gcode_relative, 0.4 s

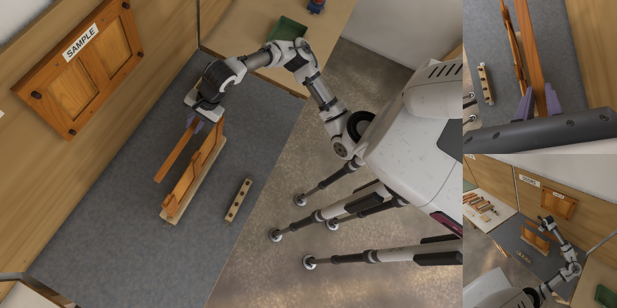R 677 339 344, 14 37 -92, 96 16 21, 20. Base. Camera 386 633 1143, 16 -35 -92, -78 -61 9

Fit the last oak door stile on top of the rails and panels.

G91 G1 X-31.5 Y31.8 Z-12.8 A-1.8 B10.0 C-0.1 S0.0
